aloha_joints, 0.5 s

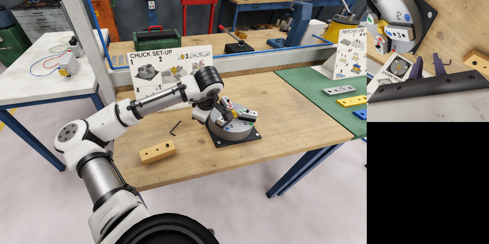R joints -34 85 74 125 -76 -96 48, 662 -205 139, 33 -15 -93, -66 67 -34, 27. Torso joints 635. Base. Head -14 46. Camera 248 -19 577, 67 -17 -72, -24 -97 0
[-0.597, 1.489, 1.290, 2.173, -1.329, -1.683, 0.835, 0.25, 0.635, 0.000, 0.000, 0.000, -0.243, 0.802]

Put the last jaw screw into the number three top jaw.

[-0.781, 1.506, 1.330, 2.198, -1.480, -1.727, 0.136, 0.25, 0.637, 0.000, 0.000, 0.000, -0.243, 0.802]
